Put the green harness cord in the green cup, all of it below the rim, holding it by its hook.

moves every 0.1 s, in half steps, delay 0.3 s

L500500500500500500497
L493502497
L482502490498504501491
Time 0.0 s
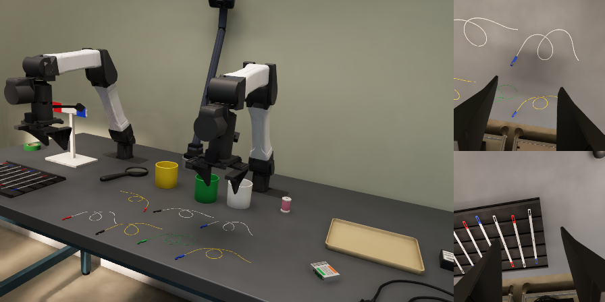C515 R370579513501600501592499460075 L506580454500600501592501460075

L464508475493506504500
L438518460489512505489
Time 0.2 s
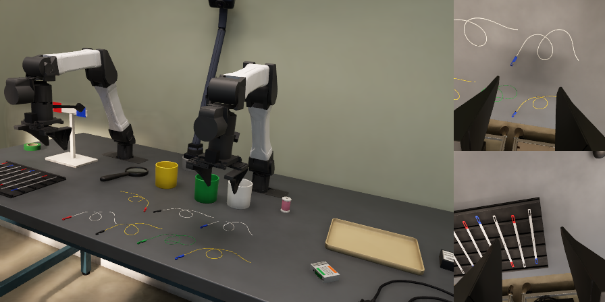C515 R370579513501600501592499460075 L506580454500600501592501460072

L416528446487516506500
L400534437485520507490
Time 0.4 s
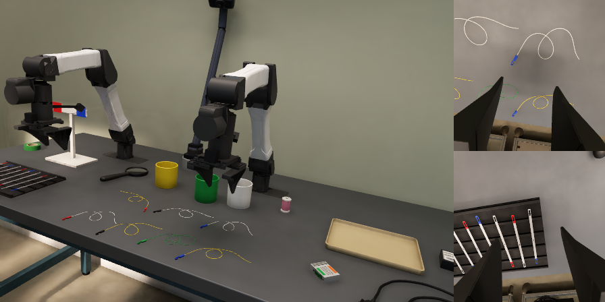C515 R370579513501600501592499460075 L505580453499600500591501459063

L391536433484520508500
L388540432482522509489
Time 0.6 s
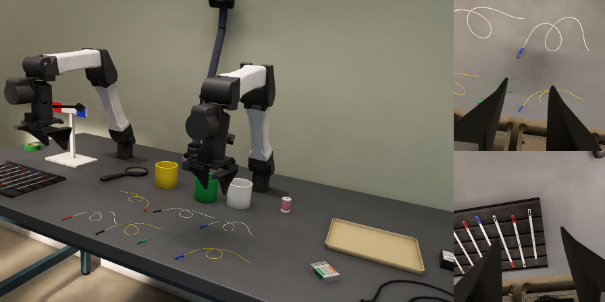C515 R370579513501600501592499460075 L500581450498600497590501456052

L387544431482522509500
L392552430482522509494
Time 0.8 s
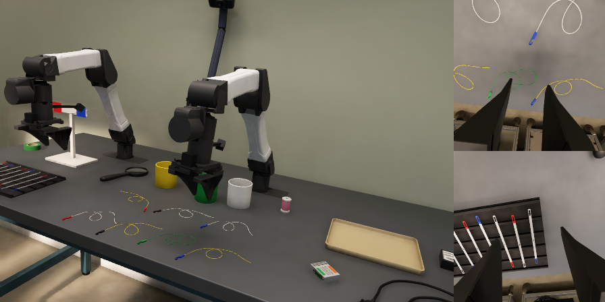C515 R370579513501600501592499460075 L491584444495600493587501451042

L404558439484522508500
L420562453485518507500
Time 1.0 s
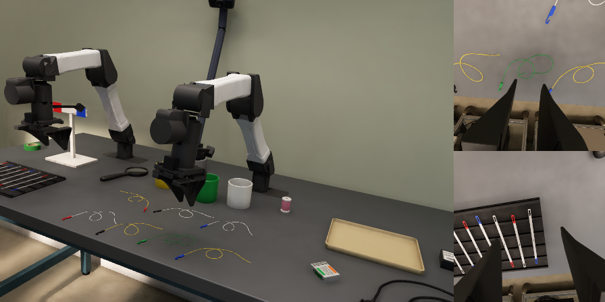C515 R370579513501600501592499460075 L482587439492599489584500446031

L440554467489514505500
L456544478492510502500
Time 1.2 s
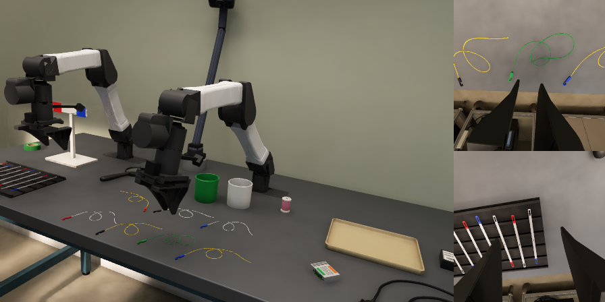C515 R370579513501600501592499460075 L473591433488598484581500441025

L473528486
L483518492496504500497
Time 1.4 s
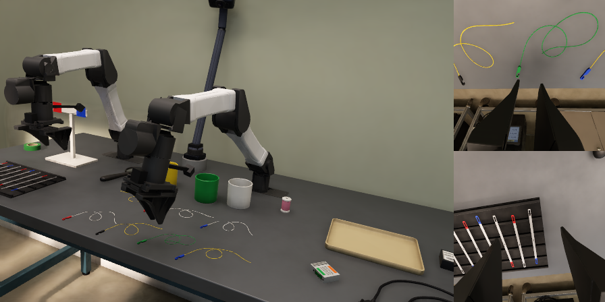C515 R370579513501600501592499460075 L467596430486597481578499437025

hold
hold
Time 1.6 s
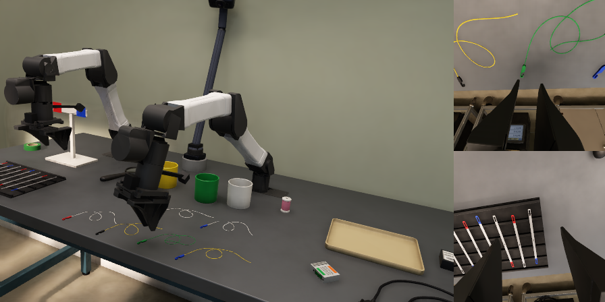C515 R370579513501600501592499460075 L464598428484597480576499435025

hold
hold
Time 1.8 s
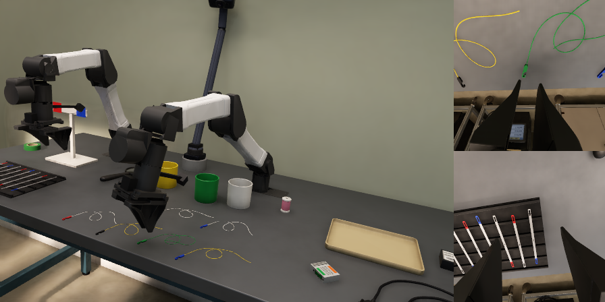C515 R370579513501600501592499460075 L463599428484596479576499435022

L496534505502504496500
L495556510504506495500
L495568510
